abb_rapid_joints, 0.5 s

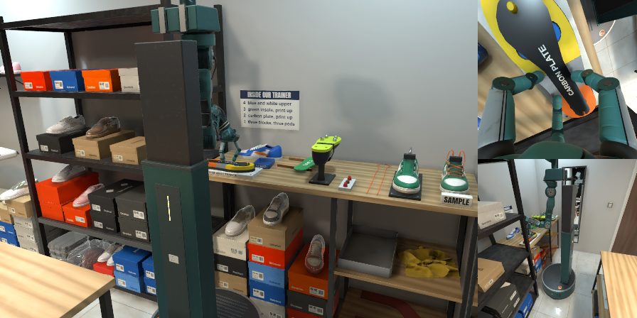R joints -25 3 112 -40 -109 -114, 371 71 64, -9 0 -100, -53 85 5, 51, tips 0 -34 152, 30 17 153, -29 16 152. Torso joints 784. Base. Camera -1141 -853 559, 84 47 -27, 48 -87 -3
MoveAbsJ [-25.2,2.9,111.9,-39.7,-108.8,-114.0], vmax, fine, tool0;
g_MoveTo 51.0;
Set_thumb [0.0,-33.9,152.2];
Set_index [29.9,17.3,152.6];
Set_middle [-28.5,16.5,152.4];
Set_torso [784.2];
Set_base [0.0,0.0,0.0];

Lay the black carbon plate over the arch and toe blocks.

MoveAbsJ [-25.2,3.1,112.3,-39.8,-109.3,-114.5], vmax, fine, tool0;
g_MoveTo 64.4;
Set_thumb [0.0,-41.2,152.2];
Set_index [32.4,18.7,152.5];
Set_middle [-36.4,20.9,152.4];
